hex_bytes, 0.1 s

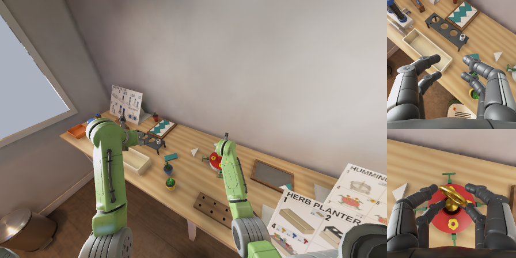R 191 636 552, 16 74 65, 98 -2 -22, 48, tips 18 -32 146, 18 32 146, -18 20 149, -18 -19 149. L -284 447 437, -11 77 63, 98 0 18, 39, tips 18 27 147, 18 -28 147, -18 -28 147, -18 27 146. Base. Camera 775, 0 65 76, 100 0 0

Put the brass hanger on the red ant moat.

8008008008008008009EA800800800800800800800800800800800800800800800800800800B01800800800800800800800800800800800800800800800
